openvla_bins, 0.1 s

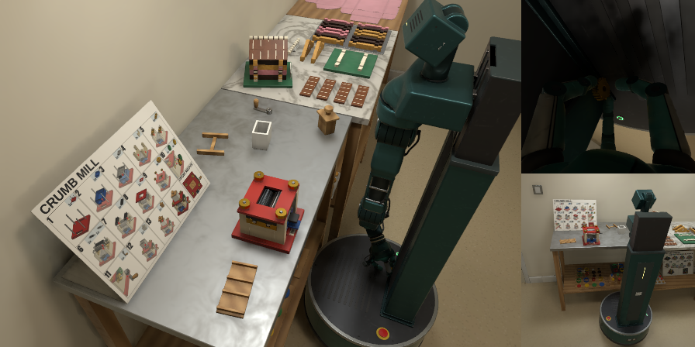R 529 401 1646, 35 77 54, -10 -54 84, 33, tips 0 -28 152, 19 11 150, -21 12 151. Base. Camera 1700, 0 -72 -69

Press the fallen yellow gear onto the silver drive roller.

128 128 128 128 128 128 30 128 128 128 128 128 128 128 128 128 128 128 128
